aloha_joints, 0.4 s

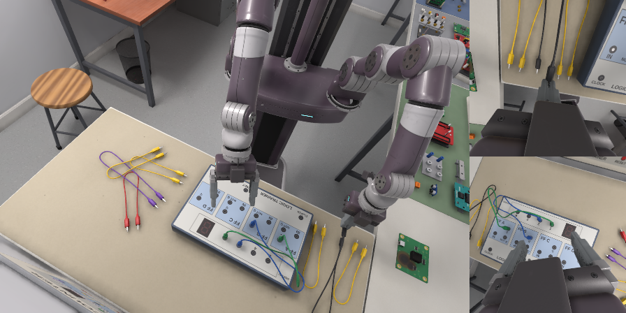R joints -5 15 25 98 28 13 -37, 551 -122 174, 51 15 -85, 28 -96 0, 90. L joints 6 41 -4 106 3 32 -21, 497 224 88, 8 -2 -100, -22 -97 0, 3. Torso joints 713. Base. Camera 844 -139 806, -56 -1 -83, -20 97 12
[0.096, 0.720, -0.062, 1.844, 0.061, 0.557, -0.372, 0.03, -0.088, 0.255, 0.430, 1.706, 0.481, 0.226, -0.638, 0.96, 0.713, 0.000, 0.000, 0.000]

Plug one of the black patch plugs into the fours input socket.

[0.169, 0.411, -0.067, 2.017, 0.520, 0.405, -0.819, 0.00, -0.239, 0.400, 0.338, 1.659, 0.345, 0.137, -0.408, 0.96, 0.713, 0.000, 0.000, 0.000]
